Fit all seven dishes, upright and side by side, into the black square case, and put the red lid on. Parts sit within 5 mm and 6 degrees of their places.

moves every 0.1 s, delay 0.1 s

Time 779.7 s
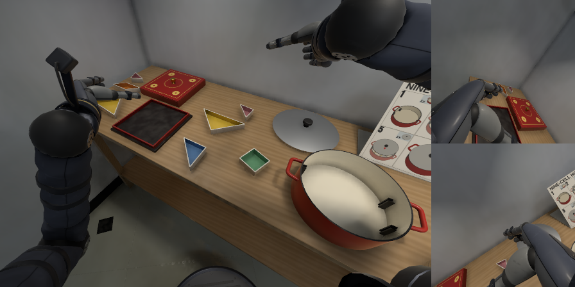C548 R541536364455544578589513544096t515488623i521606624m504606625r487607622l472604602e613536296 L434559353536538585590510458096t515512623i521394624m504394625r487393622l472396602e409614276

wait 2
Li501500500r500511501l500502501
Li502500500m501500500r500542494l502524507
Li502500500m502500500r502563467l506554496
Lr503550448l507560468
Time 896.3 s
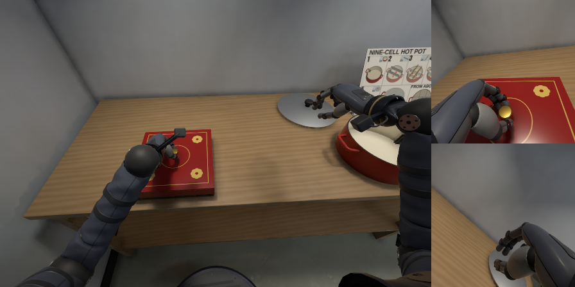C548 R576580358486586548477450583013t515533625i524561625m506561625r490540566l478539560e607609264 L460618349530590531553511416022t515473624i523437625m506436625r490457556l478458551e413623263

L499503501
L499503500
L499503500t502478493i499511497m500510496
Lt501492498i500504499m500503499
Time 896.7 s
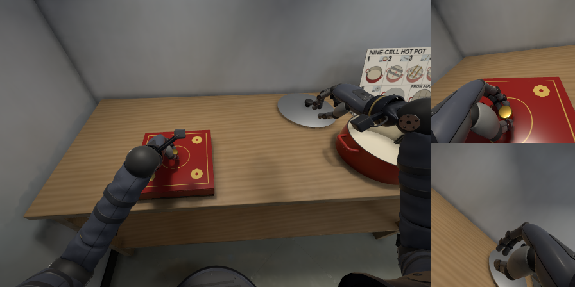C548 R576580358486586548477450583013t515533625i524561625m506561625r490540566l478539560e607609264 L459620350530590531553511416022t515473624i523437625m506436625r490457556l478458551e413624263

Lt500501500i500499500m500499500
Lt500502500i499498500m500498500
Lt500502500i499497500m500497500
Lt500503500i500496500m500496500
Lt500509500i500490500m500490500r500500503l500501504
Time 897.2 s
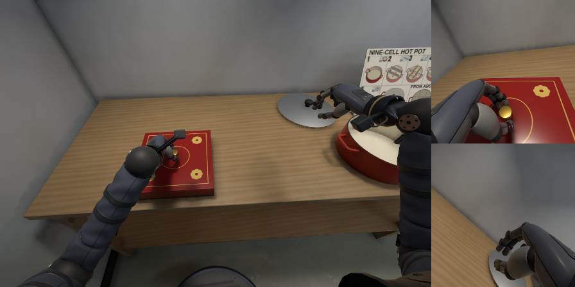C548 R576580358486586548477450583013t515533625i524561625m506561625r490540566l478539560e607609265 L459620350530590531553511416028t515477624i523434626m506433625r490457556l478458551e413624263

Lt500507500i500491500r500501504l500501503
Lt500504500r500502507l501502506
Lr500501504l500501503
L500499500t500499500r500499503l500500503
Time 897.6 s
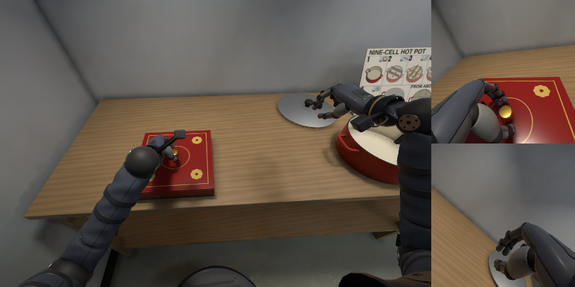C548 R576580358486586548477450583013t515533625i524561625m506561625r490540566l478539560e607609265 L459620350530590531553511416044t515483624i523424626m506424625r490459562l478460556e413624263

L500494500r500500502l500500502
L500488500r500500502
L500481499
L501477499r500501501l501500501
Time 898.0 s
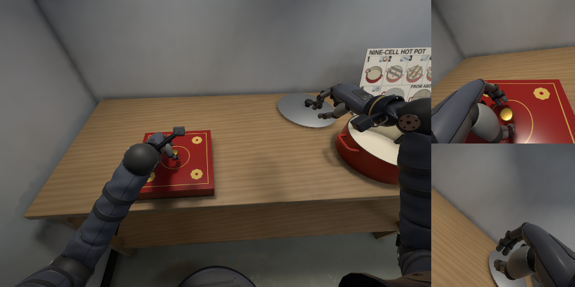C548 R576580358486586548477450583013t515533625i524561625m506561625r490540566l478539560e607609265 L459617350530590531553511416044t515483624i523424626m506424625r490459564l478460558e413623264

L500478500r500501501
L497479500500500501500r500501501
L493473499e497489517
L489467498e495486519
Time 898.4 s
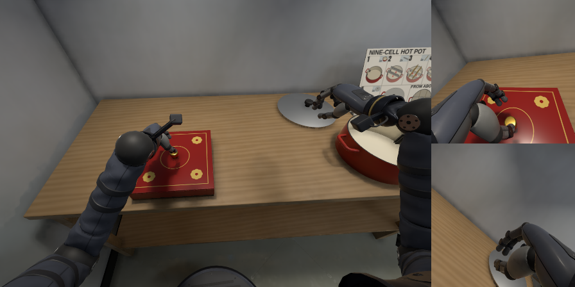C548 R576580358486586548477450583013t515533625i524561625m506561625r490540566l478539560e607609265 L458606349530590531553512416044t515482624i523424626m506424625r490460566l479460559e415621270

L478466496e490486515
L467469495e483487509
L460475494e478489501
L456480493e476491494
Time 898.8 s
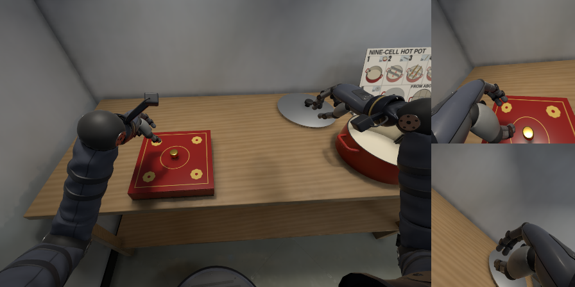C548 R576580358486586548477450583013t515533625i524561625m506561625r490540566l478539560e607609265 L447592348530590531553512416044t515482624i523424626m506424625r490460566l479460559e410614276

L454485492e475493489
L454488492e475494486
L454488493e476493485
L454488493e476492484
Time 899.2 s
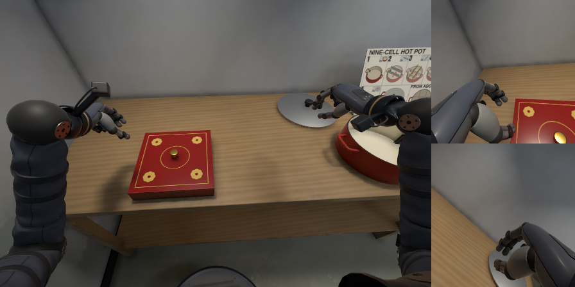C548 R576580358486586548476450583013t515533625i524561625m506561625r490540566l478539560e607609265 L424585344530590531553512416044t515482624i523424626m506424625r490460566l479460559e396610271

L457490493e470487481
L463491494e471486481
L472493496e482491487
L481496497
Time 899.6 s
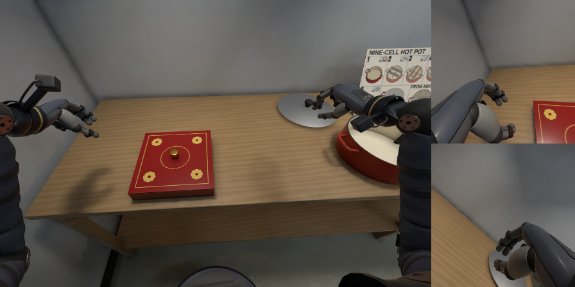C548 R576580358486586548476450583013t515533625i524561625m506561625r490540566l478539560e608609265 L408581342530590531553512416044t515482624i523424626m506424625r490460566l479460559e386605264

L491498499
hold
L500499500
hold
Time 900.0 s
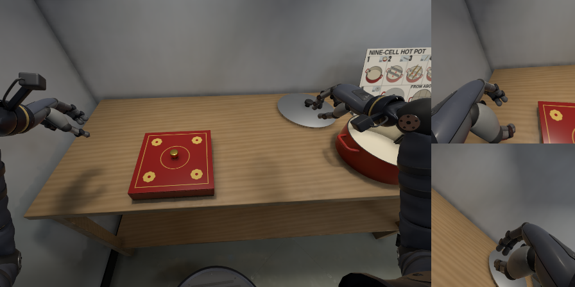C548 R576580358486586548477450583013t515533625i524561625m506561625r490540566l478539560e607609265 L405580342530590531553512416044t515482624i523424626m506424625r490460566l479460559e385605263

hold
hold
hold
hold
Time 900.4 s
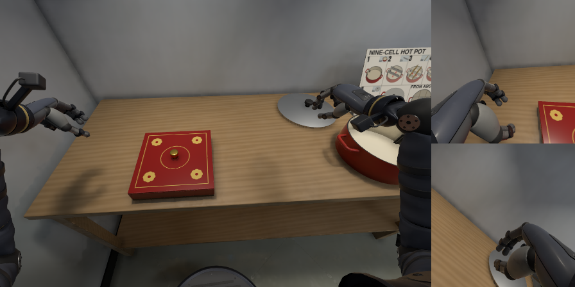C548 R576580358486586548477450583013t515533625i524561625m506561625r490540566l478539560e607609265 L405580341530590531553512416044t515482624i523424626m506424625r490460566l479460559e385605263

hold
hold
hold
hold
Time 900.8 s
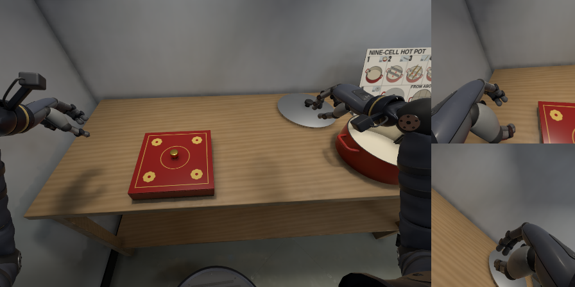C548 R576580358486586548477450583013t515533625i524561625m506561625r490540566l478539560e607609265 L405580341530590531553512416044t515482624i523424626m506424625r490460566l479460559e385605263

done
